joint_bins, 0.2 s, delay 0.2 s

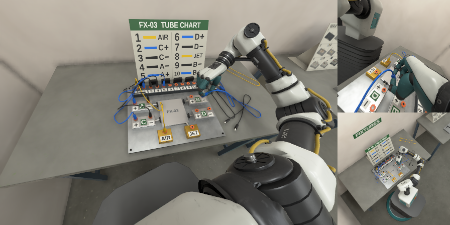R joints 29 76 104 140 -103 -50, 348 -338 138, -32 29 -90, 4 96 29, 2, tips 17 34 106, 19 58 108, 6 45 63, -10 43 56, -22 42 50. Torso joints 208. Base. Head -27 48. Camera 141 -41 487, 46 -30 -84, -45 -89 7

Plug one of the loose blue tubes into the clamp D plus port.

118 128 130 121 135 160 0 128 128 128 128 128 128 128 128 128 128 128 128 128 128 128 128 128 128 128 128 128
